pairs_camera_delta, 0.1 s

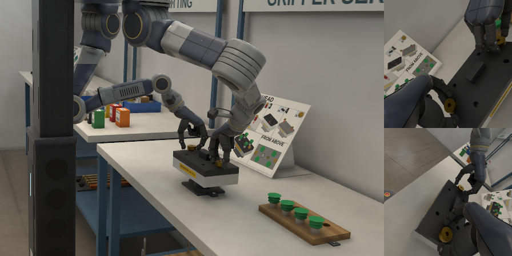R 85 103 1424, -6 98 21, -44 -22 87, 36, tips 15 22 125, 23 72 126, 6 73 126, -10 40 66, -21 39 59. L -2 60 1595, -6 98 21, -99 -4 -12, 36, tips 15 -21 124, 24 -72 125, 6 -72 126, -10 -40 66, -21 -40 59. Base. Camera 514, 6 -98 -21

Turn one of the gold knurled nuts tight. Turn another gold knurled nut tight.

R: position x=+1 y=+1 z=+1 rotation rx=+1.4 ry=-22.5 rz=-4.7 grip=-11 thumb thumb_x=+0 thumb_y=+5 thumb_z=+0 index index_x=+0 index_y=-7 index_z=+0 middle middle_x=+0 middle_y=-6 middle_z=+0 ring ring_x=+0 ring_y=+0 ring_z=+0 little little_x=-1 little_y=+0 little_z=-1 | L: position x=+1 y=+2 z=+1 rotation rx=+1.4 ry=-22.5 rz=-4.7 grip=-10 thumb thumb_x=+0 thumb_y=-4 thumb_z=+0 index index_x=+0 index_y=+4 index_z=+0 middle middle_x=+0 middle_y=+5 middle_z=-1 little little_x=+0 little_y=+0 little_z=+0 | base forward=+0 left=+0 turn_left=+0.0
